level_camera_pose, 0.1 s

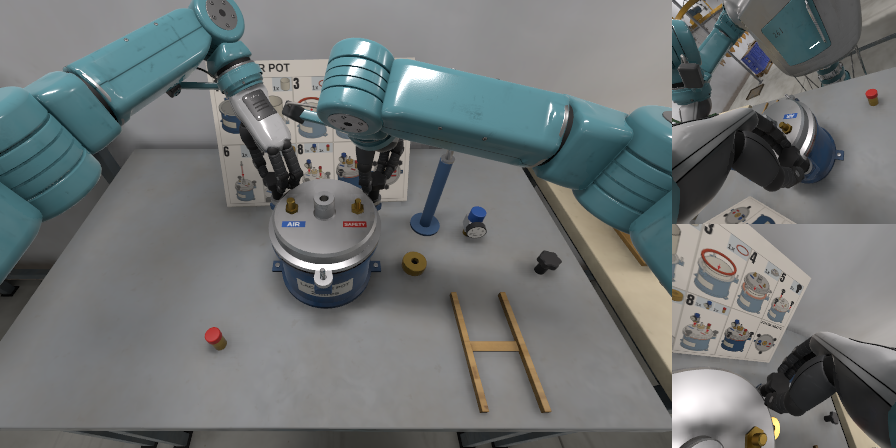R 66 339 388, 0 100 1, 57 0 82, 33, tips 15 21 125, 18 70 125, 4 68 125. L -103 340 386, 0 100 0, -71 0 70, 32, tips 18 -23 124, 20 -70 125, 4 -70 125. Base. Head 0 50. Camera 1283, 0 77 64, 100 0 0
R516585347500600501557500582033t500500500i500500500m500500500 L474585346500600500429500570032t500500500i500500500m500500500 B500500500 E500500

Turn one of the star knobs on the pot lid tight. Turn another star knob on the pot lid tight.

R517585347500600500539500592041t500495499i501506500m500506500 L475585347500600500416500554040t499505500i500494500m500495500
